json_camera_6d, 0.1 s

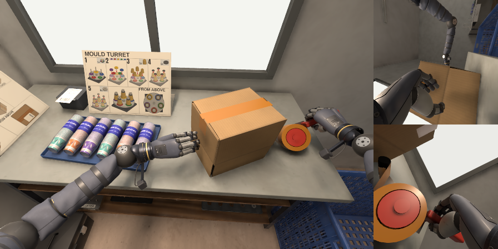R 506 -10 714, 20 7 98, -43 -89 15, 16, tips 14 30 125, 20 61 125, 4 61 125, -12 60 120, -28 59 109. L 16 75 622, 72 -14 68, -66 14 73, 37, tips 15 -19 124, 21 -70 126, 4 -72 125, -12 -72 122, -28 -90 109. Base. Head 4 46. Camera 1391, 0 -70 -72
{"right": {"position": [0.506, -0.010, 0.714], "rotation": [-0.880, 0.452, 0.147, -0.431, -0.889, 0.154], "gripper": 0.016, "thumb": [0.014, 0.030, 0.125], "index": [0.020, 0.061, 0.125], "middle": [0.004, 0.061, 0.125], "ring": [-0.012, 0.060, 0.120], "little": [-0.028, 0.059, 0.109]}, "left": {"position": [0.016, 0.075, 0.622], "rotation": [0.200, 0.980, -0.011, -0.663, 0.144, 0.734], "gripper": 0.037, "thumb": [0.015, -0.019, 0.124], "index": [0.021, -0.070, 0.126], "middle": [0.004, -0.072, 0.125], "ring": [-0.012, -0.072, 0.122], "little": [-0.028, -0.090, 0.109]}, "base": [0.000, 0.000, 0.000], "head": [0.062, 0.800]}

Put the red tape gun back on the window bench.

{"right": {"position": [0.516, 0.004, 0.719], "rotation": [-0.930, 0.345, 0.128, -0.294, -0.906, 0.305], "gripper": 0.001, "thumb": [0.016, 0.060, 0.113], "index": [0.020, 0.048, 0.120], "middle": [0.005, 0.054, 0.122], "ring": [-0.012, 0.057, 0.119], "little": [-0.028, 0.058, 0.109]}, "left": {"position": [0.016, 0.075, 0.622], "rotation": [0.197, 0.980, -0.013, -0.663, 0.143, 0.735], "gripper": 0.029, "thumb": [0.015, -0.023, 0.124], "index": [0.021, -0.064, 0.126], "middle": [0.004, -0.067, 0.125], "ring": [-0.012, -0.067, 0.122], "little": [-0.028, -0.090, 0.109]}, "base": [0.000, 0.000, 0.000], "head": [0.061, 0.800]}
